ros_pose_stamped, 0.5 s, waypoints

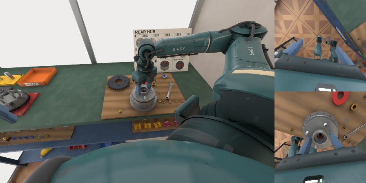R 362 -303 109, 0 0 -100, 3 -100 0, 60. L 377 177 261, 0 0 -100, 0 -100 0, 110. Base. Head -38 47. Camera 92 -49 484, 54 -42 -73, -61 -79 0
right_pose: {position: {x: 0.3624, y: -0.3025, z: 0.1086}, orientation: {x: -1.000, y: -0.015, z: 0.001, w: 0.000}}
right_gripper: {position: 0.0600}
left_pose: {position: {x: 0.3774, y: 0.1768, z: 0.2607}, orientation: {x: 1.000, y: 0.001, z: 0.000, w: 0.000}}
left_gripper: {position: 0.1100}
base: {forward: 0.0000, left: 0.0000, turn_left: 0.000}
head: {pan: -0.662, tilt: 0.814}

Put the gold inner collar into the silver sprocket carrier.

right_pose: {position: {x: 0.3921, y: -0.3733, z: 0.1361}, orientation: {x: -0.999, y: 0.050, z: -0.001, w: 0.001}}
right_gripper: {position: 0.0340}
left_pose: {position: {x: 0.3774, y: 0.1768, z: 0.2609}, orientation: {x: 1.000, y: 0.001, z: 0.000, w: 0.000}}
base: {forward: -0.0002, left: 0.0000, turn_left: 0.000}
head: {pan: -0.659, tilt: 0.813}
